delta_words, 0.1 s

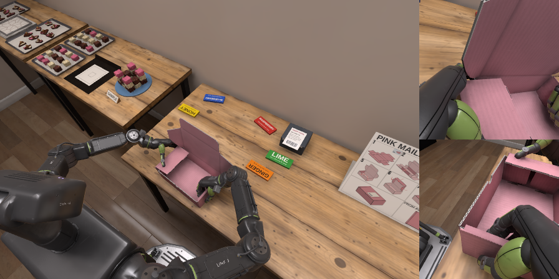R -104 1012 435, -28 88 -37, -78 1 62, 12, tips 14 32 124, 21 58 124, 4 60 124, -12 57 121, -28 58 109. L -233 972 629, 56 51 -65, -71 -11 -70, 96, tips 19 26 115, 21 -120 115, 4 -119 117, -13 -117 116, -29 -111 97. Base. Camera 1842, -6 80 60, 100 8 0

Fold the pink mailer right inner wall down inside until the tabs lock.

R down 1 away 3 tipnear 2 cw 1 tipleft 3 close 12t502510497i500499500m500499500r500500500l501500500 L right 2 down 2 away 2 tipaway 0t496499500i500501500m500500500r500501500l500499499 B500500500
